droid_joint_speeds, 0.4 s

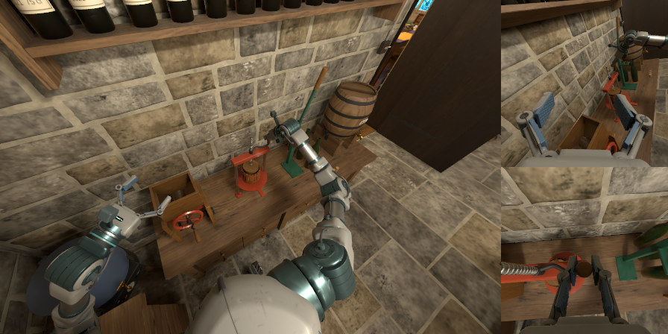R joints 47 54 -21 89 -129 77 14, 631 -475 1069, 66 -3 -75, -5 -100 0, 24. L joints 42 35 -14 143 -120 64 -7, 428 79 1275, 62 -78 -7, -72 -54 -43, 96. Torso joints 401. Base. Camera 66 -37 1698, 54 -31 -79, -50 -87 0

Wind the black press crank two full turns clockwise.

[-0.50, 0.30, 0.22, 0.85, 0.07, 0.12, 0.56, 1.00, -0.01, 0.01, 0.02, -0.01, 0.02, -0.01, -0.02, 0.00, -0.001, 0.000, -0.001, -0.001]
